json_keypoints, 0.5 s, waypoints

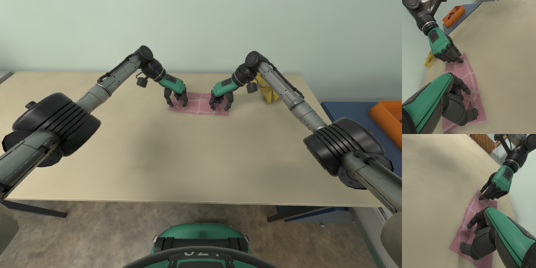R 612 -81 802, -2 -3 -100, 11 99 -3, 22, tips 15 21 124, 15 73 125, 6 44 74, -10 40 66, -21 39 59. L 633 103 802, 0 3 -100, 1 100 3, 22, tips 15 -21 124, 15 -73 125, 6 -43 74, -10 -40 66, -21 -39 59. Base. Head 0 45. Camera 148 0 1254, 58 0 -81, 0 -100 0
{"right": {"points": [613.8, -77.9, 922.2, 609.6, -101.9, 802.9, 614.1, -60.3, 801.7], "thumb": [15.1, 21.3, 124.2], "index": [15.4, 72.5, 125.0], "middle": [6.2, 43.8, 74.1], "ring": [-9.8, 40.0, 65.6], "little": [-21.3, 38.7, 59.3]}, "left": {"points": [633.8, 99.9, 921.7, 633.7, 124.1, 802.3, 633.2, 82.0, 801.1], "thumb": [14.9, -21.1, 124.2], "index": [14.9, -72.9, 125.3], "middle": [6.5, -43.3, 74.3], "ring": [-10.1, -40.3, 65.6], "little": [-21.4, -38.8, 59.1]}, "base": [0.0, 0.0, 0.000], "head": [0.001, 0.786]}

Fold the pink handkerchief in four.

{"right": {"points": [611.9, -86.1, 936.0, 608.1, -109.5, 816.3, 612.8, -65.1, 815.8], "thumb": [15.2, 19.3, 124.2], "index": [15.4, 74.5, 125.0], "middle": [6.1, 44.1, 73.7], "ring": [-9.8, 39.8, 65.6], "little": [-21.1, 38.7, 59.3]}, "left": {"points": [632.8, 107.0, 934.8, 632.6, 130.9, 815.1, 632.1, 86.6, 814.5], "thumb": [14.9, -19.1, 124.2], "index": [14.9, -74.0, 125.3], "middle": [6.4, -43.5, 74.6], "ring": [-10.3, -40.6, 65.0], "little": [-21.1, -38.9, 59.2]}, "base": [-0.1, -0.1, 0.000]}
